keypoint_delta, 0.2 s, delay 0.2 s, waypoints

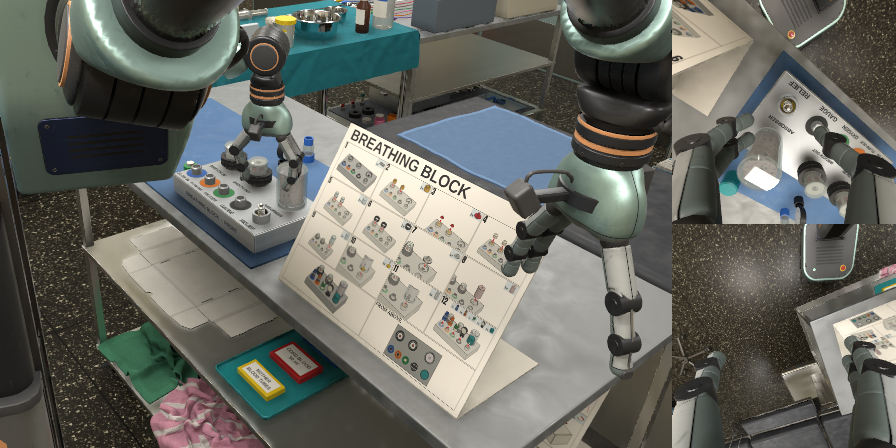R 227 374 511, 0 100 0, -35 0 94, 126, tips 0 -75 146, 12 74 147, -12 74 147. L -93 597 1168, 0 100 0, -97 0 25, 65, tips 0 42 145, 12 -41 147, -12 -40 146. Base. Camera 736, 3 51 86, 100 -6 0

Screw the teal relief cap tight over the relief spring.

R501499501t500500500i500500500m500500500 L590470590504500496496500504t500500500i500500500m500500500 B499500500
